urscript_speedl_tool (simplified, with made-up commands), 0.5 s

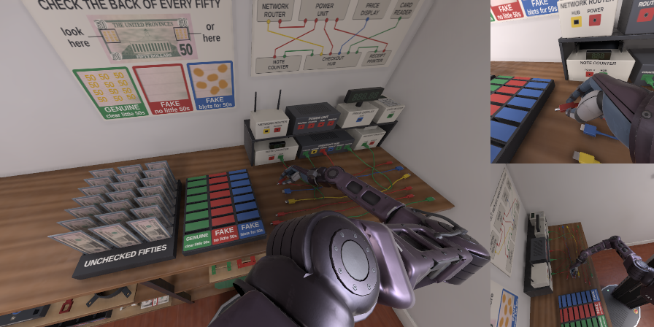R 154 525 426, -71 70 -8, -11 0 99, 0, tips 8 32 103, 16 49 105, 6 38 53, -8 36 47, -18 35 43. Base. Head -52 45. Camera 623, 0 71 71, 100 0 0

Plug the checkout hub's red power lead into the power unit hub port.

speedl(in_tool([-0.032, 0.027, -0.157, -0.49, 0.09, 0.53]), a=5)
rq_move(255)
set_thumb([0.002, -0.017, 0.010])
set_index([-0.003, 0.020, 0.012])
set_middle([0.000, 0.000, 0.000])
set_ring([0.000, 0.000, 0.000])
set_little([0.000, 0.000, 0.000])
set_base([0.000, 0.000, 0.000])
set_head([0.00, 0.00])
